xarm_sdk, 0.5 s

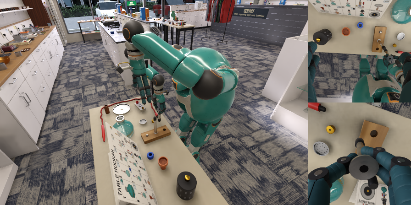R 289 -25 180, 1 1 -100, -32 95 0, 4, tips 0 -10 145, 12 10 146, -12 12 147. L 463 171 493, -1 0 -100, 0 -100 0, 126, tips 0 75 145, 12 -74 147, -12 -74 147. Base. Camera 614 698 818, -30 -76 -58, -92 40 -4
right.set_servo_cartesian([289.2, -25.2, 179.6, 179.8, 0.6, -161.2])
right.set_gripper_position(30)
right.move_thumb(0.0, -10.3, 145.0)
right.move_index(11.5, 10.2, 146.1)
right.move_middle(-11.5, 12.3, 146.7)
left.set_servo_cartesian([463.0, 170.9, 492.7, 179.8, 0.3, 0.1])
left.set_gripper_position(850)
left.move_thumb(0.0, 75.1, 145.4)
left.move_index(11.5, -74.0, 146.6)
left.move_middle(-11.5, -74.0, 146.6)
base.move(0.0, 0.0, 0.0)

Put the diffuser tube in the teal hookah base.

right.set_servo_cartesian([364.0, -101.1, 231.5, 180.1, 0.9, -160.7])
right.set_gripper_position(0)
right.move_thumb(0.0, 1.6, 139.7)
right.move_index(11.5, 1.8, 142.9)
right.move_middle(-11.5, 0.5, 141.9)
left.set_servo_cartesian([462.9, 170.8, 492.8, 179.9, 0.3, 0.1])
base.move(-0.2, -0.1, 0.0)
